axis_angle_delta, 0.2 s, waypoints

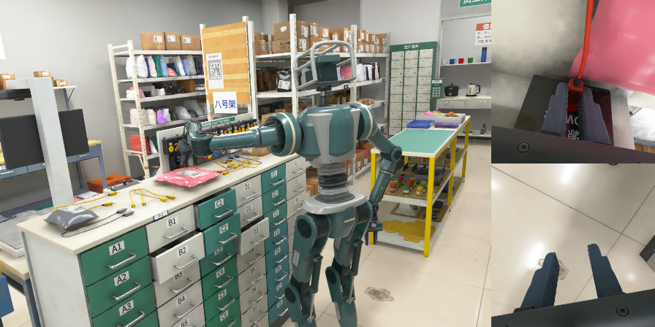R 93 -379 584, -1 -1 -100, 44 90 -1, 34. L 534 475 1100, 42 19 -89, -40 92 0, 13. Base. Camera -1168 1064 1515, 85 -47 -24, -50 -87 -6

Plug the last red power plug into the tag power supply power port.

right position: 0.0 0.0 0.0
left position: 0.2 0.1 0.0; rotation: -0.20 0.98 -0.05 0.1; gripper: 2.6
base: 0.0 0.0 0.0
